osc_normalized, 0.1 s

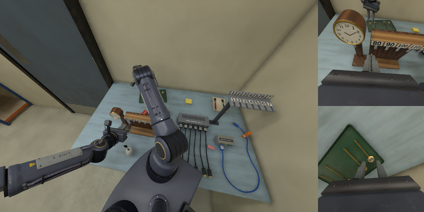R 565 -530 43, 1 -7 -100, 100 5 1, 31. L 360 -161 154, 35 -71 -61, -89 -45 2, 2. Base. Head -53 53. Camera 19 -61 741, 36 -48 -80, -79 -61 0

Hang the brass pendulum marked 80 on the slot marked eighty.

[0.000, 0.000, 0.000, 0.000, 0.000, 0.000, 0.43, -0.005, -0.037, -0.005, -0.008, -0.013, 0.005, 1.00, 0.000, 0.000, 0.000, 0.000, 0.000]
